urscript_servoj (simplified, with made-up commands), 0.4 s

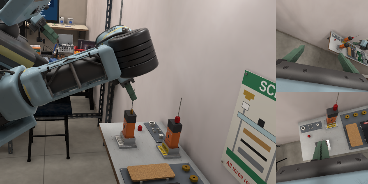R joints 150 28 -106 113 -98 82 99, 535 -115 198, 49 -13 -86, -25 -97 1, 2. L joints 35 73 50 136 104 -90 -137, 374 357 315, 66 -38 -65, -18 -92 35, 110. Torso joints 340. Base. Camera 37 -884 552, 52 78 -34, 85 -52 12
right: servoj([2.6208, 0.4807, -1.8579, 1.9704, -1.7129, 1.4390, 1.7255])
right: rq_move(251)
left: servoj([0.6039, 1.2728, 0.8695, 2.3806, 1.8172, -1.5780, -2.3973])
left: rq_move(0)
set_torso([0.340])
set_base([0.000, 0.000, 0.0000])

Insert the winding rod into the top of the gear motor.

right: servoj([2.6188, 0.4805, -1.8602, 1.9733, -1.7168, 1.4373, 1.7295])
right: rq_move(193)
set_base([0.000, 0.000, 0.0001])
